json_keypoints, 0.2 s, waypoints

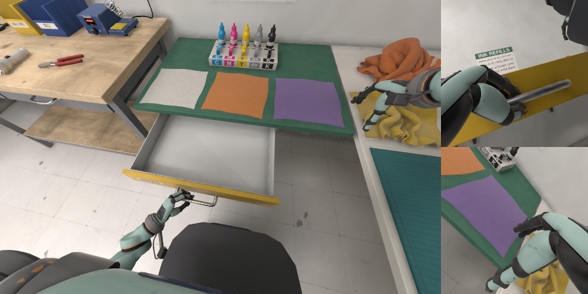R 519 -291 941, 0 0 -100, 100 0 0, 81, tips 13 -8 104, 18 86 105, 3 86 106. L 274 157 717, 57 -66 -49, -64 1 -77, 0, tips 13 -31 103, 18 -46 105, 3 -39 101. Base. Head 10 46. Camera 196 13 1245, 48 12 -87, 17 -98 -4
{"right": {"points": [519.6, -290.7, 1061.4, 469.2, -291.2, 941.5, 569.8, -291.1, 941.4], "thumb": [13.2, -7.6, 104.1], "index": [17.8, 86.3, 105.2], "middle": [3.2, 86.1, 105.5]}, "left": {"points": [206.2, 236.1, 775.1, 268.0, 156.8, 708.8, 280.8, 156.5, 724.2], "thumb": [13.0, -30.9, 102.7], "index": [18.0, -46.4, 104.6], "middle": [3.4, -39.4, 100.9]}, "base": [0.0, 0.0, 0.000], "head": [0.175, 0.802]}

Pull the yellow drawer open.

{"right": {"points": [519.4, -290.7, 1061.7, 469.2, -291.2, 941.7, 569.6, -291.1, 941.7], "thumb": [13.2, -7.7, 104.5], "index": [17.7, 86.4, 105.5], "middle": [3.3, 86.4, 105.5]}, "left": {"points": [206.1, 236.2, 775.2, 258.8, 157.1, 698.0, 289.8, 156.4, 735.0], "thumb": [12.5, -16.6, 104.2], "index": [18.0, -61.1, 105.4], "middle": [2.9, -56.4, 104.5]}, "base": [-0.1, 0.0, 0.000]}
